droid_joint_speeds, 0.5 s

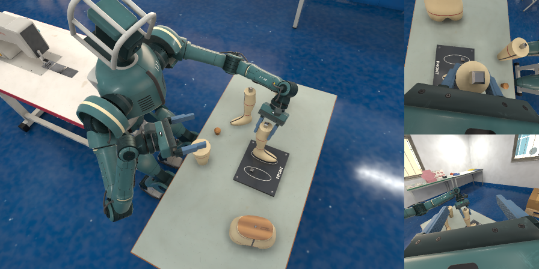R joints 38 40 5 141 -108 71 9, 408 -156 508, 71 70 -7, 71 -70 10, 110. L joints 68 22 -50 59 -87 95 -67, 566 102 228, -16 -59 -79, -98 16 8, 52. Torso joints 254. Base. Camera 662 -525 1175, -29 46 -84, 89 45 -6

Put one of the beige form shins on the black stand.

[0.00, 0.00, 0.00, 0.00, 0.00, 0.00, 0.00, 0.00, -0.03, 0.00, -0.01, -0.02, -0.01, -0.03, -0.04, 0.62, 0.000, 0.000, 0.000, 0.000]
